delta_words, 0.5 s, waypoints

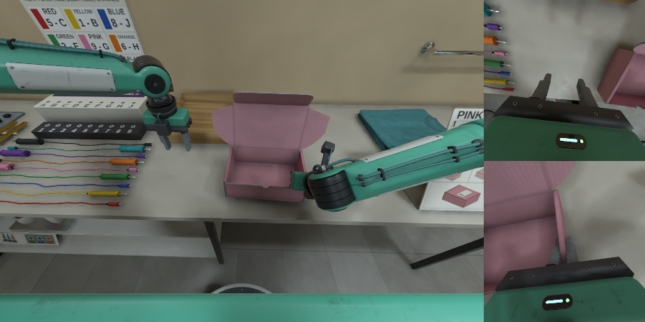R 195 457 349, 7 72 69, 100 -1 -9, 9. L -196 369 405, 1 100 2, 100 -1 -9, 53. Base. Head 0 47. Camera 510, 0 73 68, 100 0 0

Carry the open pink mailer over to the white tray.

R right 52 up 23 away 12 ccw 2 tipleft 1 close 9 L left 4 up 4 near 4 ccw 2 open 1 B500500500
